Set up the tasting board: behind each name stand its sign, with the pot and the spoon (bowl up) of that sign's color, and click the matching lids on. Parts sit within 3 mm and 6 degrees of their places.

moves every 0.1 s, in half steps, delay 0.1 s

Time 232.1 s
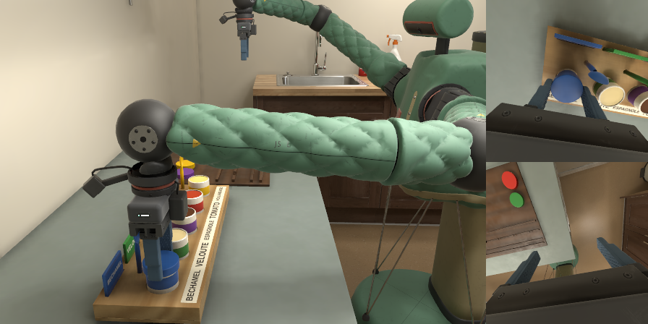C520 R502536650500600500506500600110e590499739 L470591384500600500506500600055e596549400

hold
hold
L502496500
L502496500e482490509
L502488502e484490510
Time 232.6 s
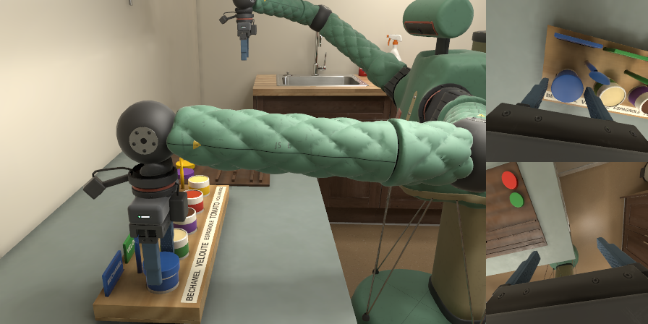C520 R502536650500600500506500600110e590499739 L470591384500600500506500600069e596548400

L502474502
L503458505
L502442512
L501436531
L502440551500500500504
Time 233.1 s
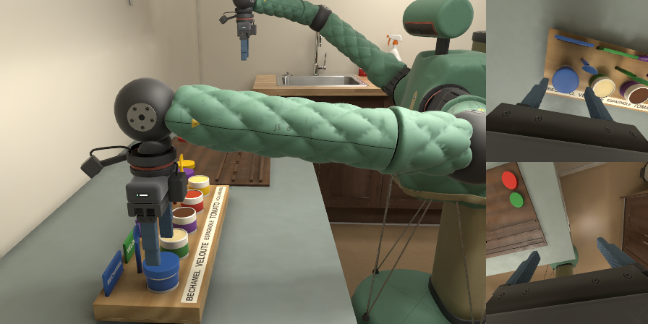C520 R502536650500600500506500600110e590499739 L470580387500600500506500600069e595545401

L500458577e482484511
L499476595e486488510
L499484609e480492511
L500490611e476496512
L500492613e475492514
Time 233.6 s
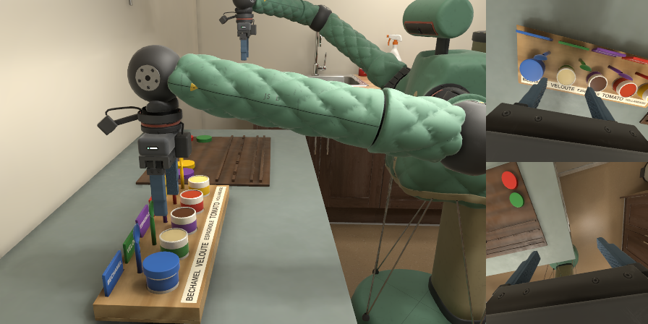C520 R502536650500600500506500600110e590499739 L469574412500600500506500600073e594543402

L498492611e469492517
L498490613e469490519
L500490613e462490522
L500488615e459484526
L500490615
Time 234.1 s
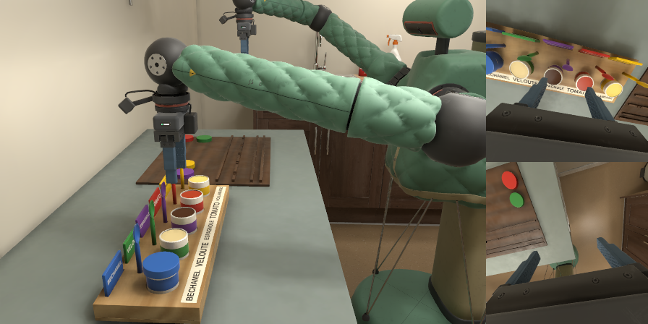C520 R502536650500600500506500600110e590499739 L468572440500600500506500600073e589540405

L500490613
L500492613e452486533
L498490611e450484536
L498488611e447482540
L498490613e446480544
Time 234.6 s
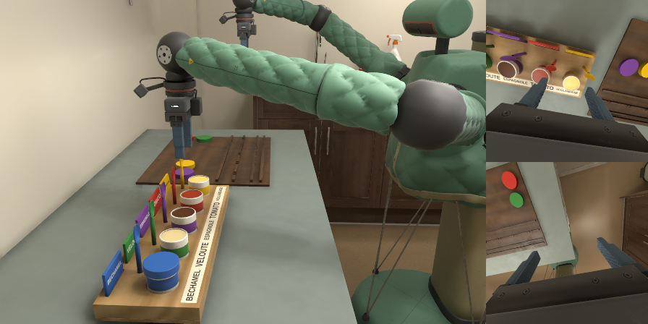C520 R502536650500600500506500600110e590499739 L467570474500600500506500600073e577535413

L500490613e446482546
L500492611e443484550
L498492611e443482554
L498490611
L500490611
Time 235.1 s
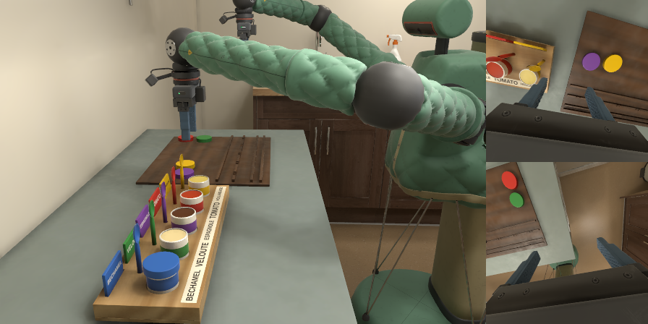C520 R502536650500600500506500600110e590499739 L466569504500600500506500600073e564529425

L500490611e441486563
L500490613e440484569
L500492613e441484574
L498492613e443486576
L498490613e443488580
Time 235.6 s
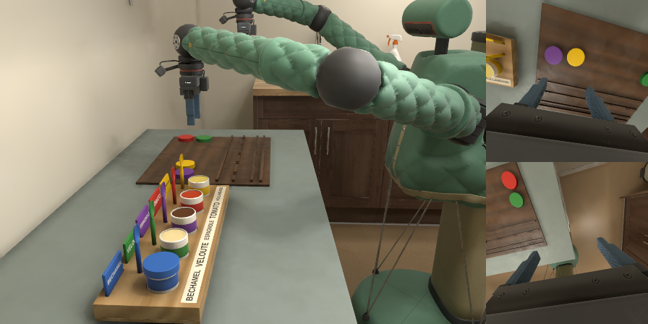C520 R502536650500600500506500600110e590499739 L466567535500600500506500600073e551524442

L498492613e444490584
L500494611e448492585
L501496609e449494587
L499504605e452500585
L500520601e454508584
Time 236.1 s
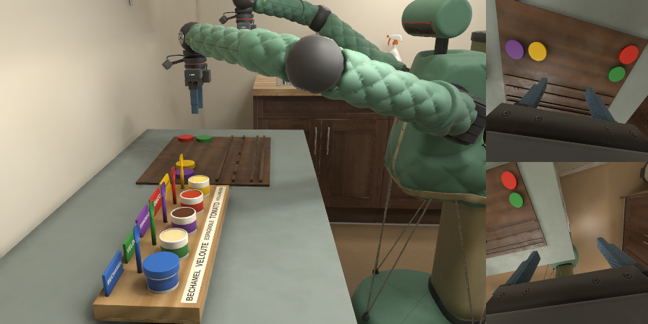C520 R502536650500600500506500600110e590499739 L465567563500600500506500600073e541520459

L499538593e457518578
L500554589e457528578
L499562583e460534574
L498566585e461538577
L499566581e464540575
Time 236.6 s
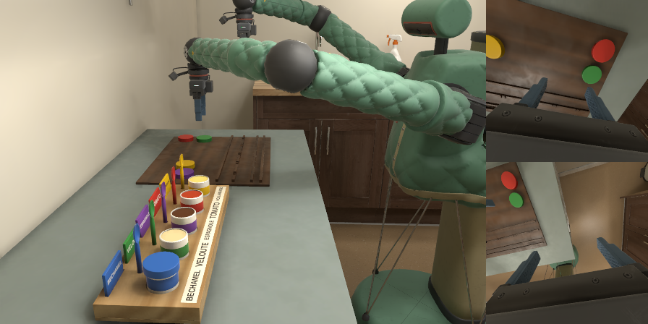C520 R502536650500600500506500600110e590499739 L464582591500600500506500600073e529525482

L500562573e468540570
L501552557
L502538539
L501522518
L501510506
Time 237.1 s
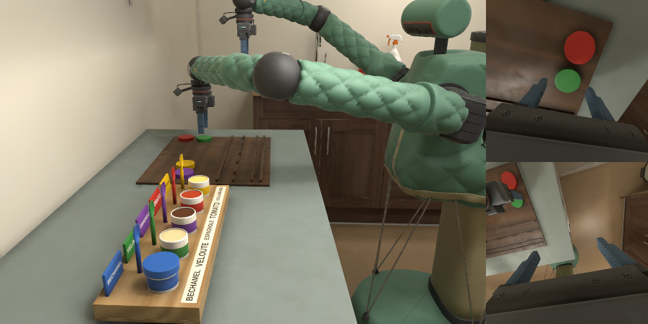C520 R502536650500600500506500600110e590499739 L463595605500600500506500600073e525530493

hold
L502498498
hold
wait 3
L503498496
L503498494
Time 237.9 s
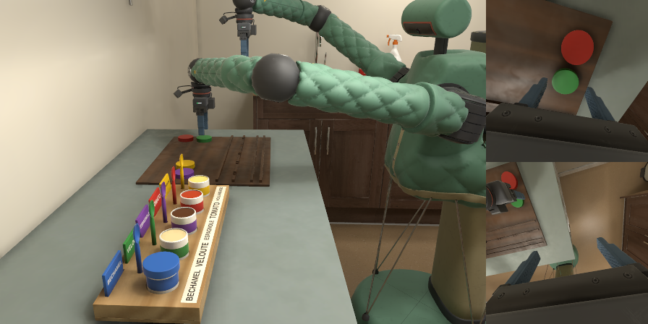C520 R502536650500600500506500600110e590499739 L463596605500600500506500600073e524532494

hold
hold
hold
L503506496
L503518496
L503524496
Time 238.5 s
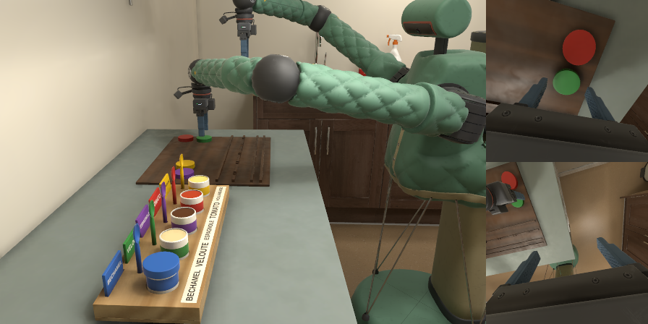C520 R502536650500600500506500600110e590499739 L463598604500600500506500600073e524532493

L502524498
L500518498e494514513
L502512498
L502504498
hold
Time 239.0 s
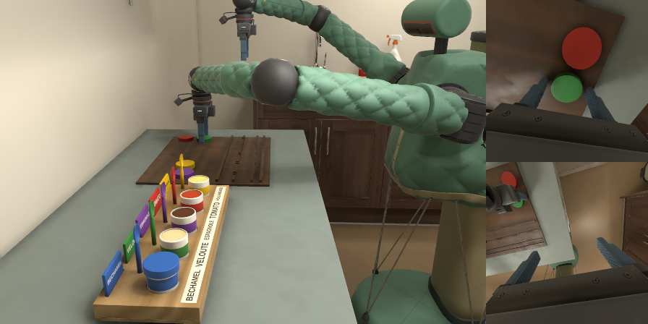C520 R502536650500600500506500600110e590499739 L463604604500600500506500600073e524535493

hold
L502498498500500500460
L502498498500500500460
L502498498500500502460
L502496498500500502490
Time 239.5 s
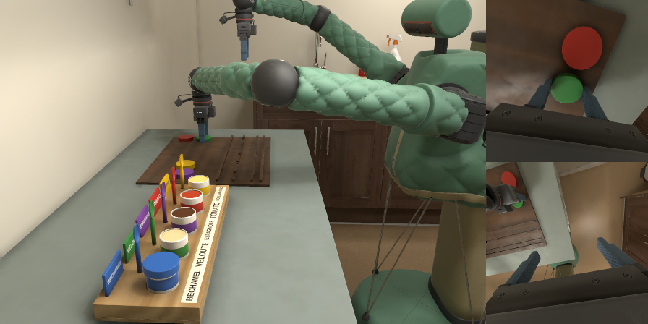C520 R502536650500600500506500600110e590499739 L463604604500600500506500600056e524535493

L502496498500500500490
L503492496500500500490
L503484492
L509470483
L517458470
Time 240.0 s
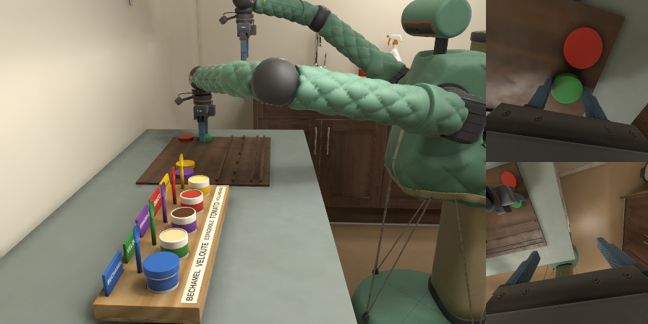C520 R502536650500600500506500600110e590499739 L464601603499600500506501600056e524533492

L524446449
L527442431e521480445
L524448417e527482435
L519456406500500498500e528492430
L511466396e531502424
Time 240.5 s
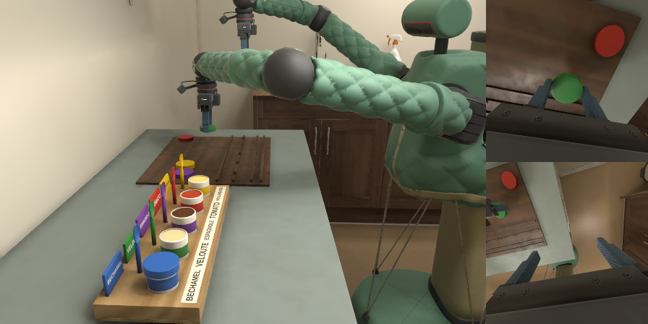C520 R502536650500600500506500600110e590499739 L470588584499600500506500600056e532527473

L505476393e530506430
L503480391e532510430
L502478389e536508429
L503480391e537510433
L503478393e536512439
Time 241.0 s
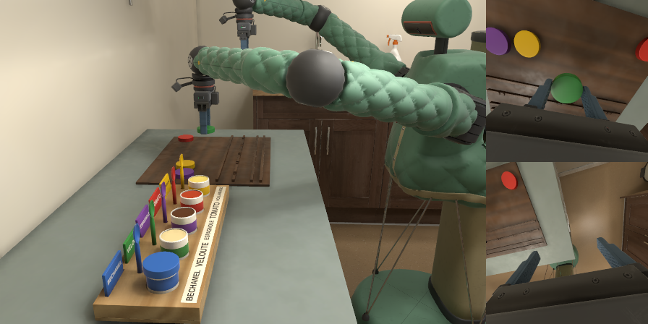C520 R502536650500600500506500600110e590499739 L470583558500600500506500600056e541527455

L502478389e540512438
L501478391e540512442
L501480391e539514446
L502480389e541514448
L503480391e540514452
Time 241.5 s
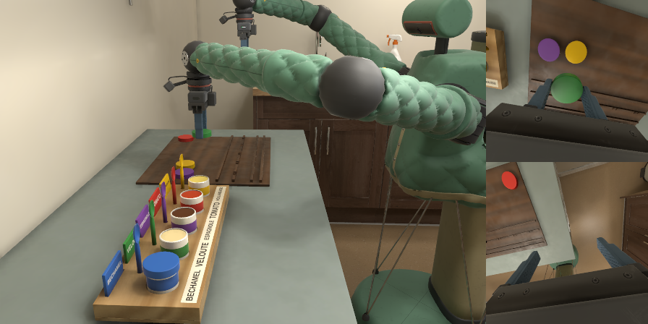C520 R502536650500600500506500600110e590499739 L470578528500600500506500600056e555529435

L503478391e542512454
L503478391e539514458
L501478391e536514463
L501478391e536514465
L503478395e533516469
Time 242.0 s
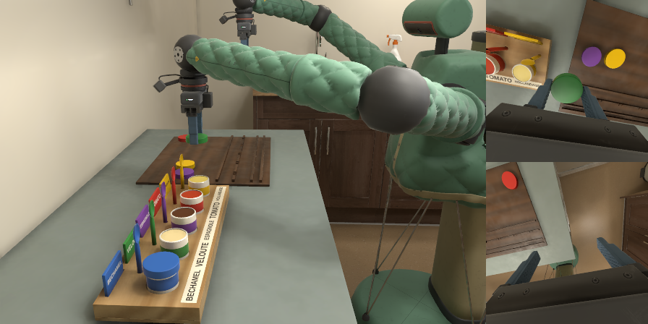C520 R502536650500600500506500600110e590499739 L471573497500600500506500600056e569532421

L503478395e531514473
L503478393e532508475
L503478393
L503478393
L501478395
